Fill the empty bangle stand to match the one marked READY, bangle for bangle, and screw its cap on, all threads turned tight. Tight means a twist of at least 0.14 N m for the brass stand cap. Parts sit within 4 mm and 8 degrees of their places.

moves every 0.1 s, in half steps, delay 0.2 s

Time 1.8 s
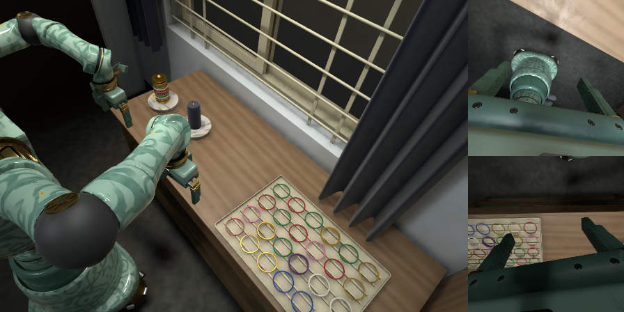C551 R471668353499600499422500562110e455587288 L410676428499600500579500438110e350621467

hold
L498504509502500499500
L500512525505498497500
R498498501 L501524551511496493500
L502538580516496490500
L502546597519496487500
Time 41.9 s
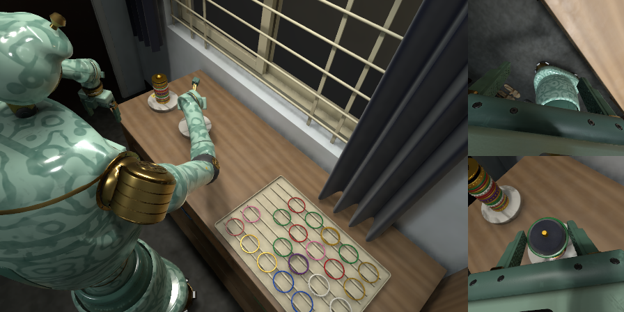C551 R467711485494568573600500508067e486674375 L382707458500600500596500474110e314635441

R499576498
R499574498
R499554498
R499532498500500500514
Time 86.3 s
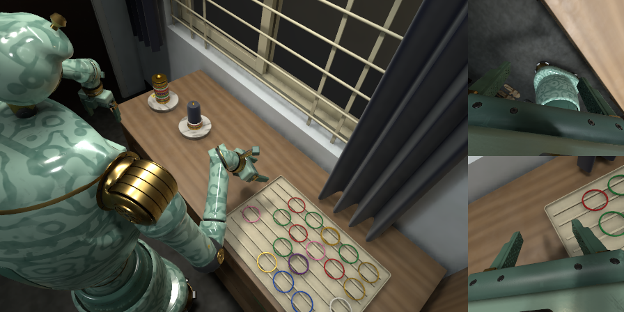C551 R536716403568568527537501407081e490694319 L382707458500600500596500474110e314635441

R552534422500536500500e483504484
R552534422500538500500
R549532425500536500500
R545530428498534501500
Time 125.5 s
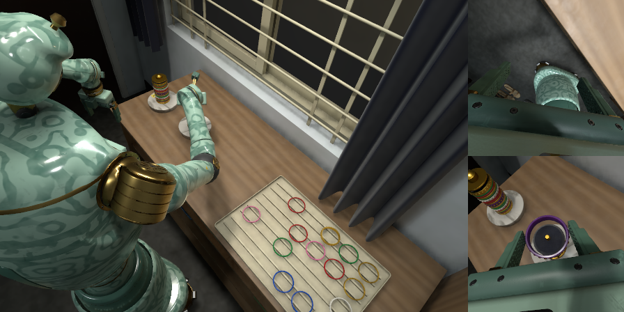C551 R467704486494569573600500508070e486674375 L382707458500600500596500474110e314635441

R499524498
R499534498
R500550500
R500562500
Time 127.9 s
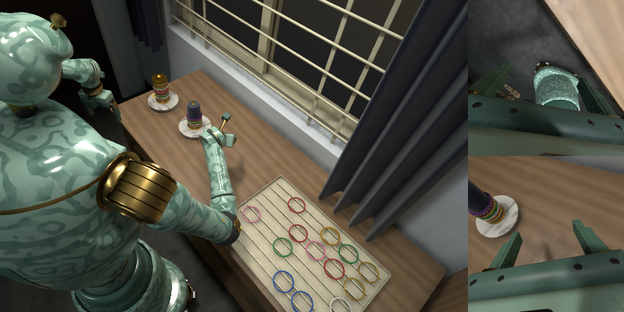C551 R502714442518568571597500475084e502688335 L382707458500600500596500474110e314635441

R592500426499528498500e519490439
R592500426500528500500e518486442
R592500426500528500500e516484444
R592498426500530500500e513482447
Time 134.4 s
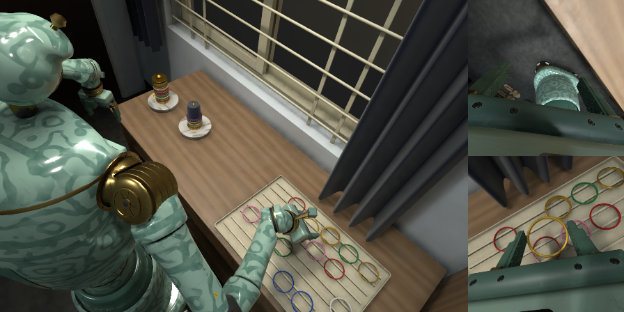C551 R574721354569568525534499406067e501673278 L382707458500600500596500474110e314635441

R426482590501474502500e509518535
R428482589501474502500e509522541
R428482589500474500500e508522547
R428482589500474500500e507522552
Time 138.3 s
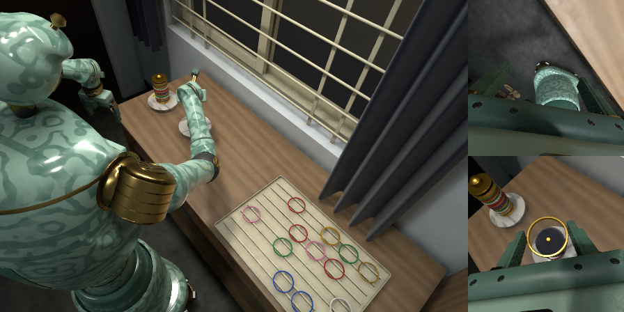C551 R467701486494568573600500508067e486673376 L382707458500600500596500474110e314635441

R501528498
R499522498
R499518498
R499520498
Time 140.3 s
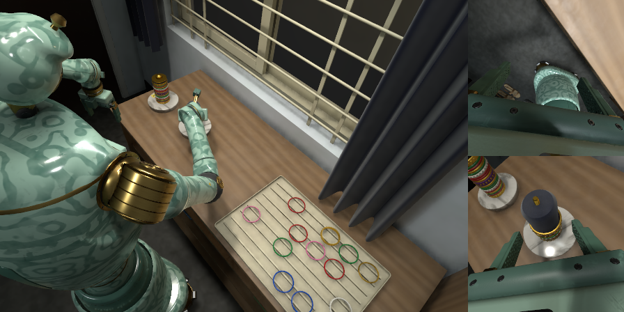C551 R469713472495568573600500507081e489682364 L382707458500600500596500474110e314635441

R557464425500534500500e500526444
R559466427500536500500e495522450
R561466426499538498500e492520454
R565472425498538499500e489518457
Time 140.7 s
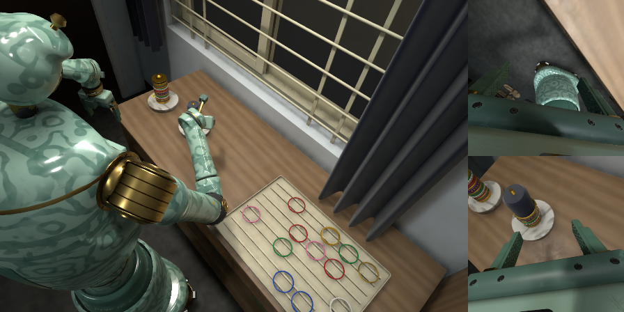C551 R480704455510568573599501486081e492688350 L382707458500600500596500474110e314635441

R568478427498538501500e489516457
R570486428500538500500e489514457
R575496431499538498500e491512459
R578506434499538498500e494510460
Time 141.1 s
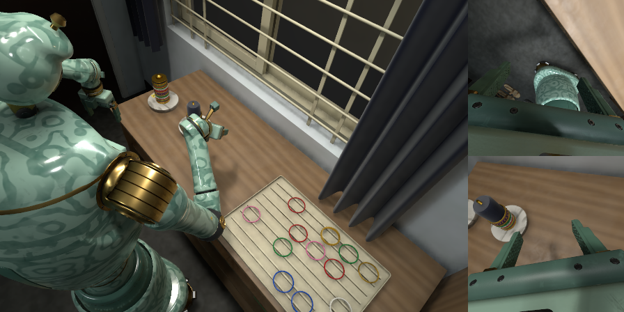C551 R494698439529568567591501459081e491692340 L382707458500600500596500474110e314635441

R580514436498538501500
R581522439498538501500
R580528444499538498500
R581534446499538498500
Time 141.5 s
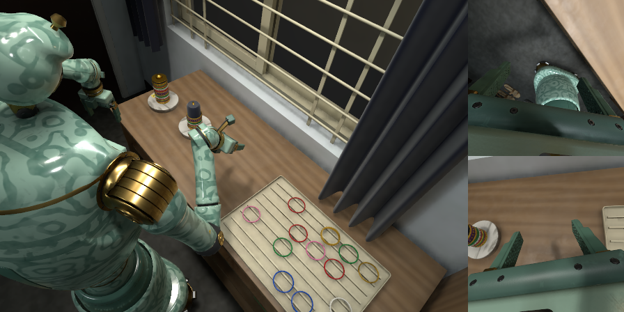C551 R511700424546568556577501436081e490694330 L382707458500600500596500474110e314635441

R581538448499538498500
R580540450500538500500
R578540449500538500500
R579538448500538500500
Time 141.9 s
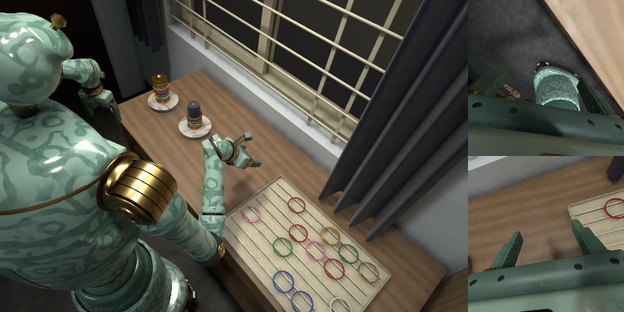C551 R528708413561568541555500417081e491695323 L382707458500600500596500474110e314635441

R578538449498536501500
R578538449498536501500
R578538449499536498500e500500508
R576538451499536498500
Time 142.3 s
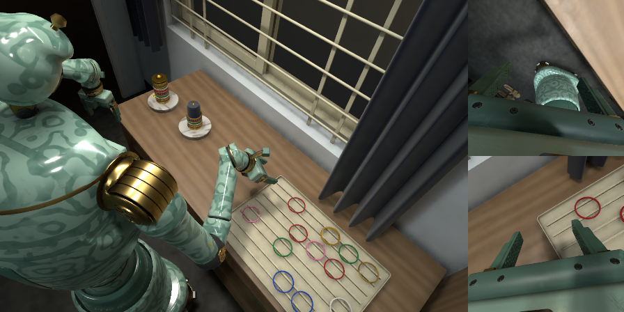C551 R546716402569569522530500405081e491694321 L382707458500600500596500474110e314635441

R576538451500536500500
R574538452500536500500
R568534453500534500500
R551524466500524500500
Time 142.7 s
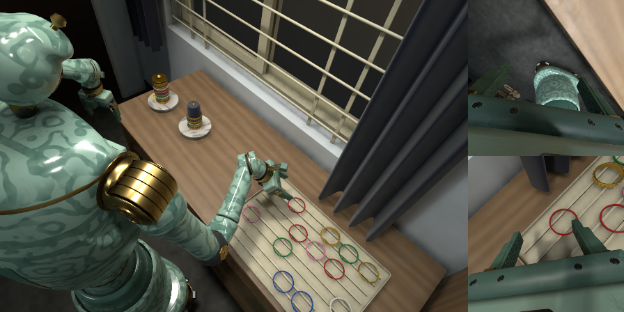C551 R561724392573568505506500400081e493694323 L382707458500600500596500474110e314635441

R532516479500516500500
R514506490
R503502497500502500500
hold
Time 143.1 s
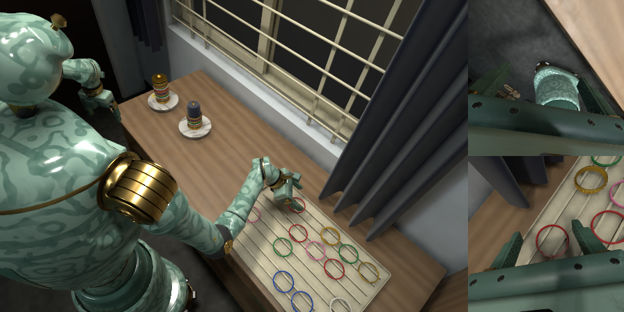C551 R573730384572568490486500401081e496692327 L382707458500600500596500474110e314635441

hold
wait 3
R499498502
hold
R500498500
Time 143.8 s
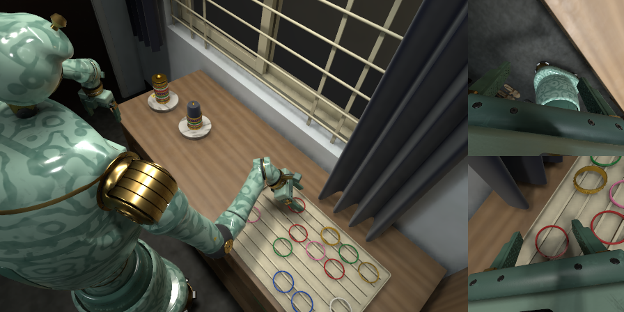C551 R573730384572568490486500401081e496692328 L382707458500600500596500474110e314635441

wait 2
R499508498
R499518496
R499530496
R499538496
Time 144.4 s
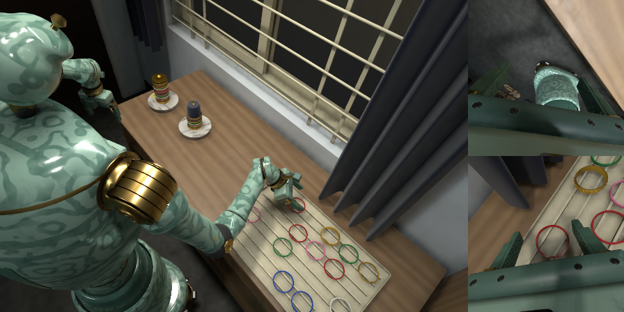C551 R573731384572568490486500401081e496692328 L382707458500600500596500474110e314635441

R499534498
R499522498
R500512500
R500508500
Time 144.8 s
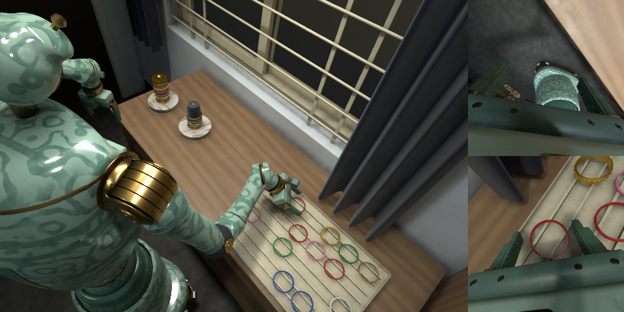C551 R573738384572568489486500401081e496692328 L382707458500600500596500474110e314635441

hold
hold
R499498498500500500484
hold
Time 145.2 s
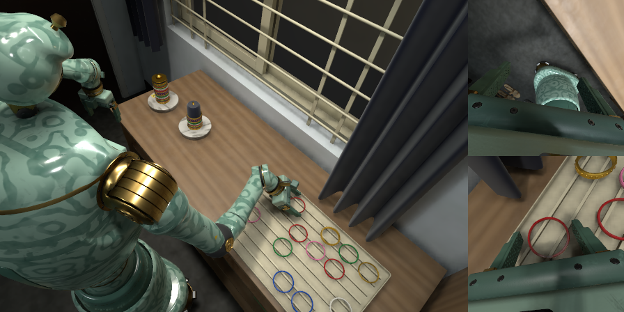C551 R573740384572568490486500401081e497692328 L382707458500600500596500474110e314635441

hold
R500500500500500500497
R500496500
R498482501500494500500
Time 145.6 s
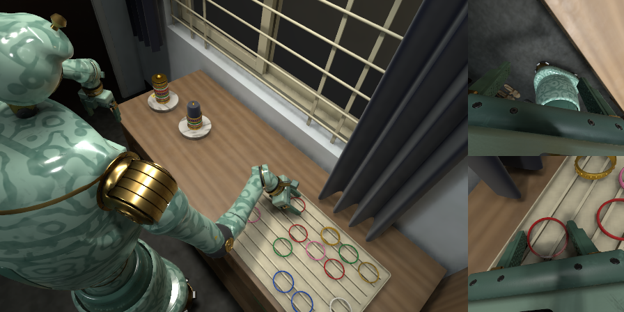C551 R573740384572568490486500401067e497692328 L382707458500600500596500474110e314635441

R497466503500488500500
R482448519500478500500
R462436537500470500500
R440446557500466500500
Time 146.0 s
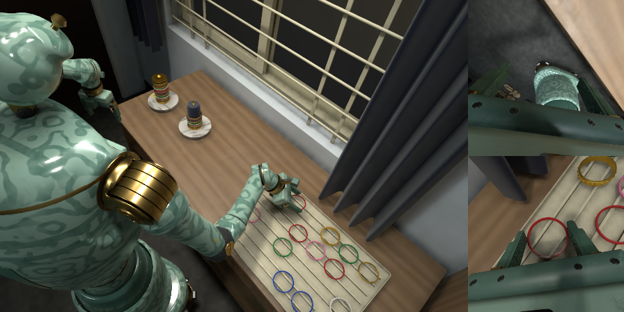C551 R572735385573568494492500400067e497692326 L382707458500600500596500474110e314635441

R426464573500464500500
R421472578500462500500
R421472578500462500500
R421472577500462500500
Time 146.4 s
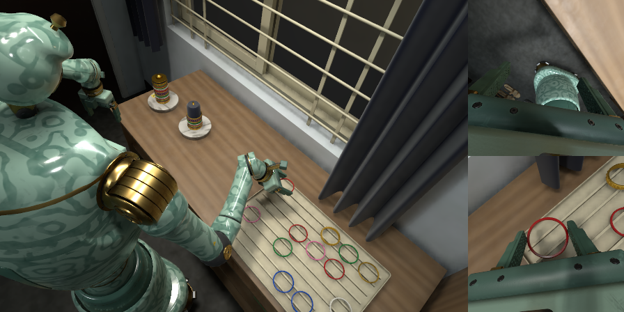C551 R558725398572568514519500402067e495693323 L382707458500600500596500474110e314635441

R421472577502462499500
R419472579502462501500
R419472579501462502500
R419472577500462500500
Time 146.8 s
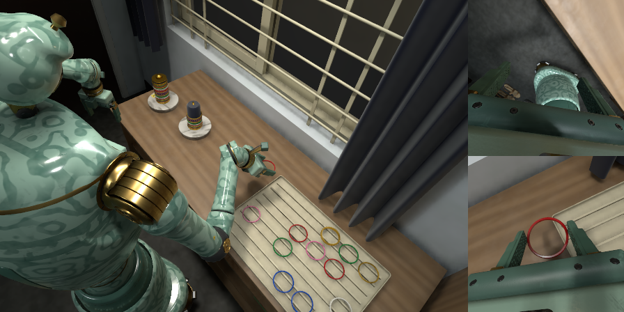C551 R543719413567568531543499410067e494693326 L382707458500600500596500474110e314635441

R419472577502462499500
R419472577501462502500
R419472577501462502500e494492549
R417470578500462500500
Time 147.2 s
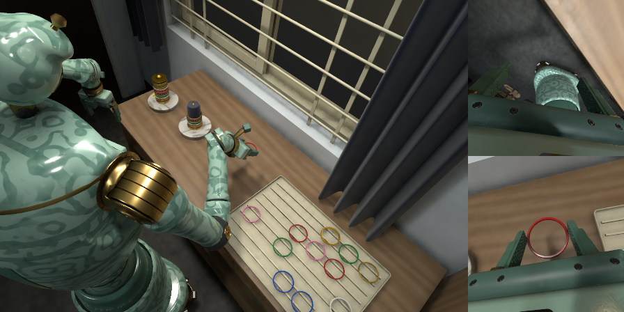C551 R523713432553568550569500428067e495692333 L382707458500600500596500474110e314635441

R417470578500462500500
R419472577501462502500
R419472577501462502500
R416474576502462501500
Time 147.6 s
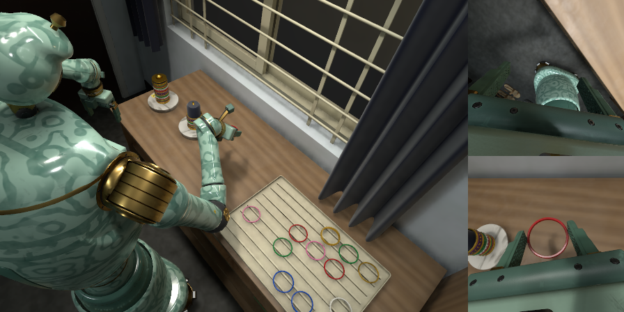C551 R505706450537568563587499450067e494690345 L382707458500600500596500474110e314635441

R416476576502462499500e489474561
R417482578500462500500e484472564
R417486578501462502500e484466564
R418492575501464502500
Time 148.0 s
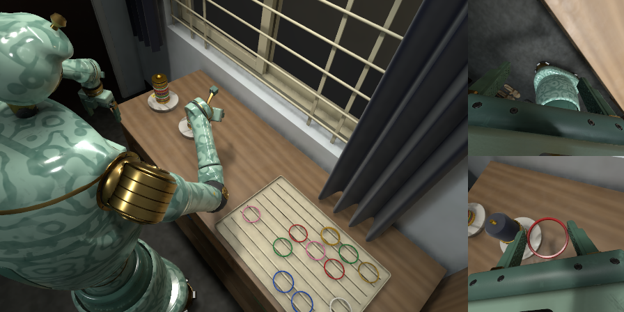C551 R487701467518568571597499477067e493684358 L382707458500600500596500474110e314635441

R425496567501466502500
R443498550501474502500
R463500532502484499500
R483500515502492499500
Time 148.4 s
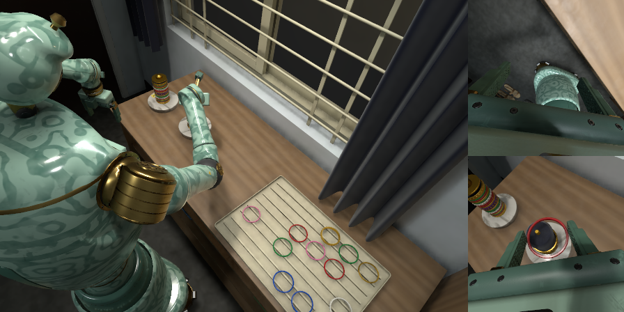C551 R470700483498569573600500503067e489676372 L382707458500600500596500474110e314635441

R495500505
R500500500
hold
hold
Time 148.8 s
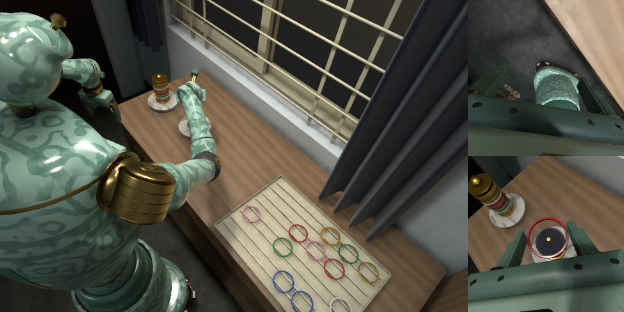C551 R467701486494568573600500508067e487673376 L382707458500600500596500474110e314635441

hold
R501510498
R499520498
R500528500
R500528500
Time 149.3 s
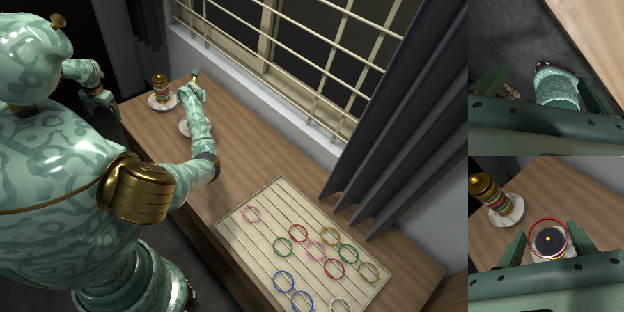C551 R467702486494568573600500508067e487673376 L382707458500600500596500474110e314635441

R501522498
R501518498
R500518500
R500522500
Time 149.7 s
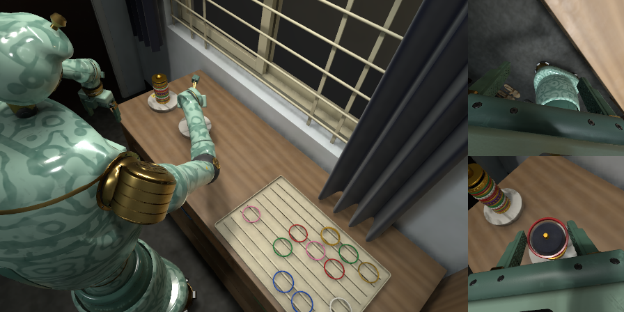C551 R467708486494568573600500508067e486674375 L382707458500600500596500474110e314635441

R499534498
R499546498
R500542500
R500528500500500500514
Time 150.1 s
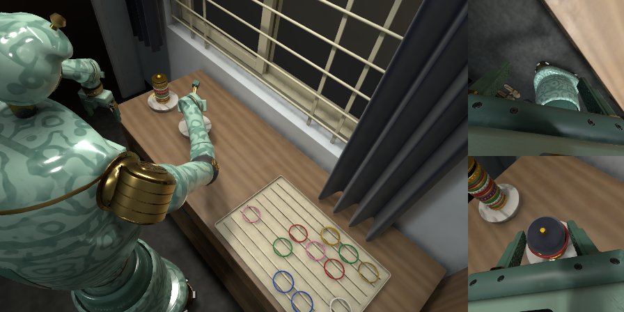C551 R467714486494568573600500508067e486675375 L382707458500600500596500474110e314635441

R499514498
R499504498
hold
R499496498e497504497
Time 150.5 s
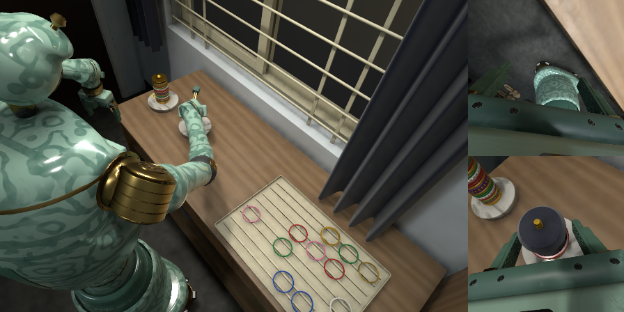C551 R467720486494568573600500508081e484676375 L382707458500600500596500474110e314635441

R501490487e503512487
R503480470e516518473
R509464446e531528453
R514456426e537532437
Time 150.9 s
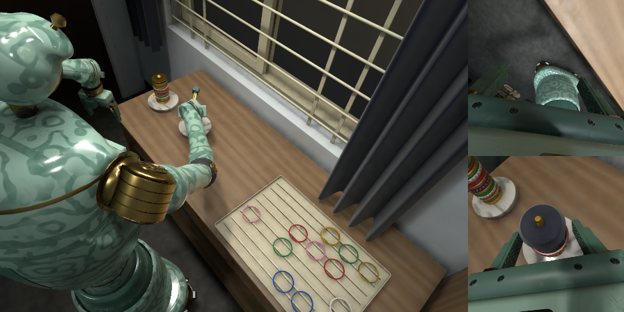C551 R467719484494568573600500508081e484677373 L382707458500600500596500474110e314635441

R530468416500508500500
R548486415500516500500
R563502417498526501500
R570512422498532501500e511528425
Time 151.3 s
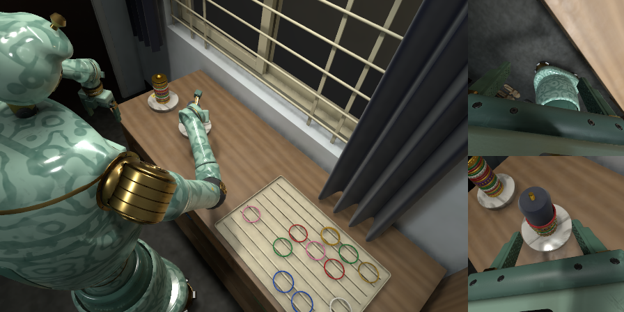C551 R471711470496568573600500506081e491683360 L382707458500600500596500474110e314635441

R575514423500536500500e501528425
R574514421500538500500
R574516421500538500500
R574516421499538498500
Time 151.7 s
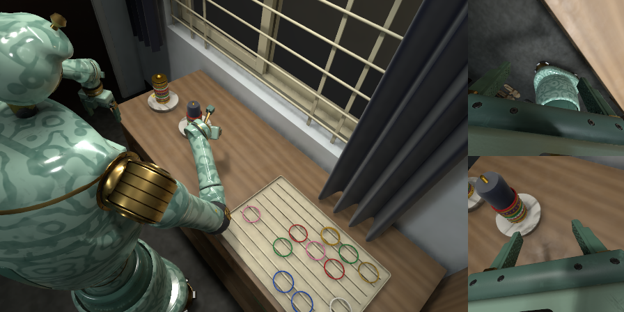C551 R487713450514568572598500480081e495690343 L382707458500600500596500474110e314635441

R572514421499538498500
R572514421500538500500e486510440
R574516421500538500500e483510442
R574516421499538498500
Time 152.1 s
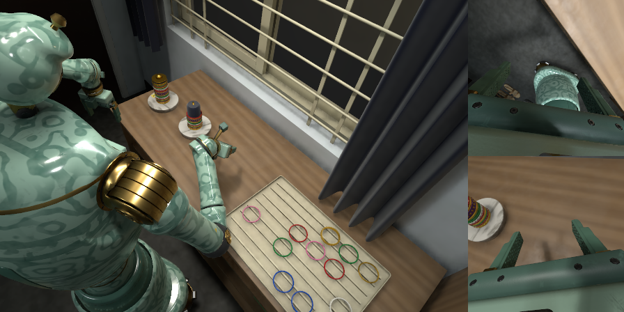C551 R503716433534568565589500454081e495692328 L382707458500600500596500474110e314635441

R574514419499540498500
R574514419498540501500
R572514419498538501500
R572514419499538498500
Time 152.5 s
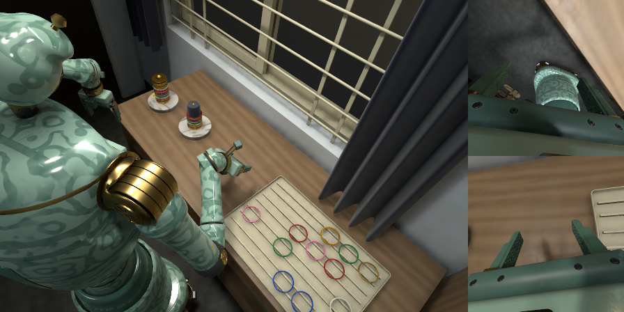C551 R516719417549568555575500433081e492694316 L382707458500600500596500474110e314635441

R574516419499538498500
R574516419500538500500e484500471
R572514419500538500500
R570514420500538500500
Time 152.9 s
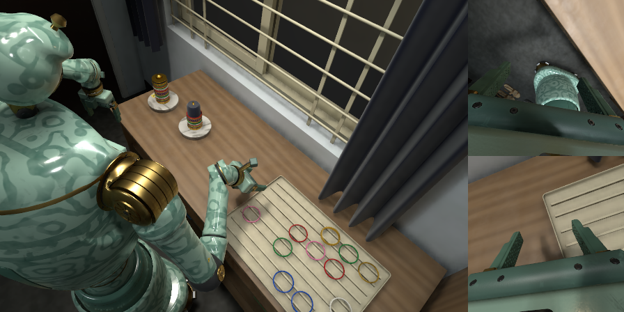C551 R534723398563568537550500414081e491693307 L382707458500600500596500474110e314635441

R571514417498538499500
R571516417498538499500
R570514420500538500500
R570514420500538500500
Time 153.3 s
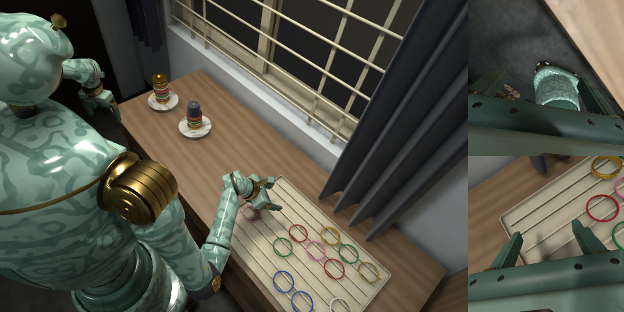C551 R550726380571568518524500403081e488692302 L382707458500600500596500474110e314635441

R568514420500538500500
R563512426500534500500
R547510444498526501500
R530506465498518499500
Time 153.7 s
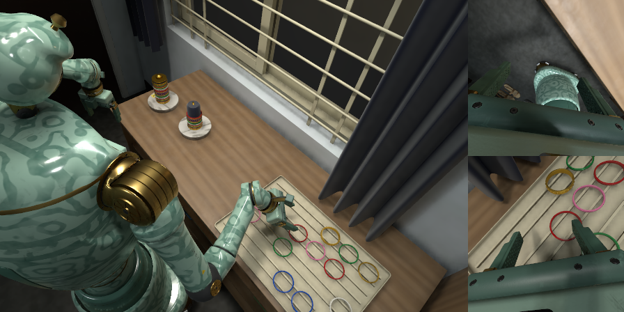C551 R565729363573568498497501400081e489692301 L382707458500600500596500474110e314635441

R514502482
R502500493500502500500
hold
hold
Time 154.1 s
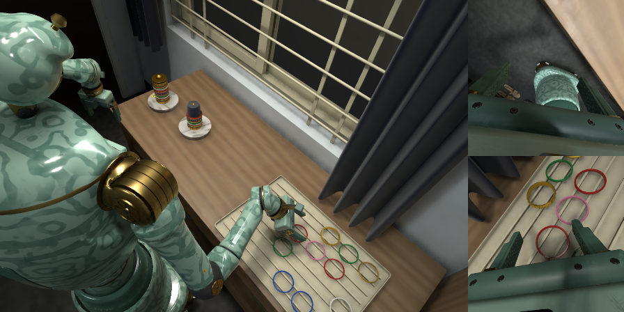C551 R571730356573568490486500401081e490692302 L382707458500600500596500474110e314635441

R500508500
R499518498
R499530496
R497538497
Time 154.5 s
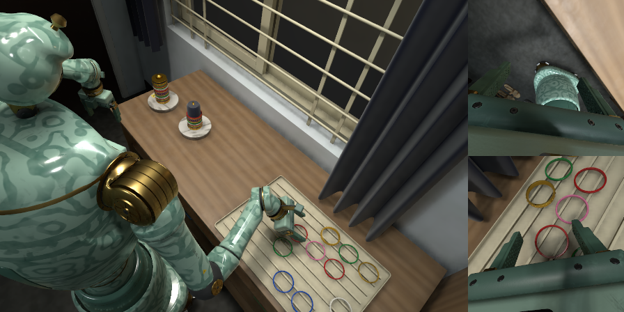C551 R570731356572568490486500401081e490692302 L382707458500600500596500474110e314635441

R498532499
R498522501
R500514500
R500508500
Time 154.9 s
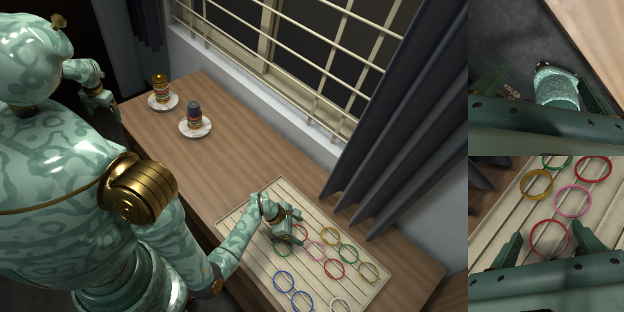C551 R570739356572568489486500401081e490692302 L382707458500600500596500474110e314635441

hold
hold
R499498498500500500484
hold
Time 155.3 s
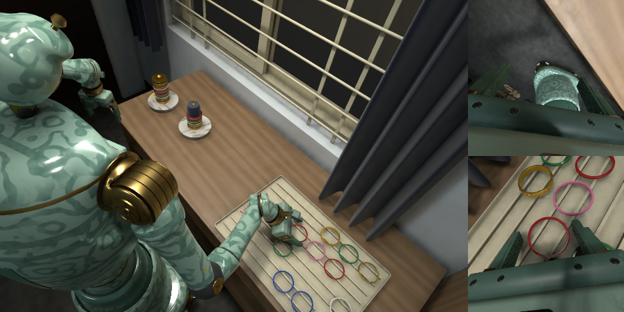C551 R570740356572568490486500401081e490692302 L382707458500600500596500474110e314635441

R500500500
R500500500500500500497
R500500500500500500497
R500500500500500500497
R500496500
R500484500500496500500
R497468503500490500500
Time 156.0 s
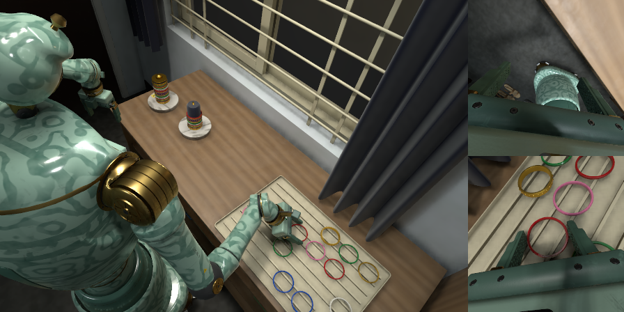C551 R570740356572568490486500401067e490692302 L382707458500600500596500474110e314635441

R484448519500482500500
R469436541500474500500
R452450562500470500500e495500495
R440468578500468500500
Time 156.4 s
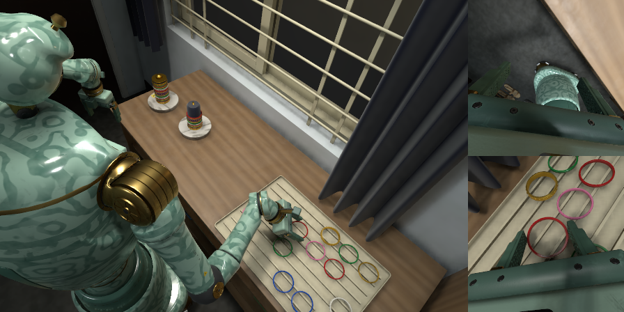C551 R569733358573568495494500400067e491691299 L382707458500600500596500474110e314635441

R435476585500468500500
R433476586500468500500
R433476586502466499500
R433476586502466499500
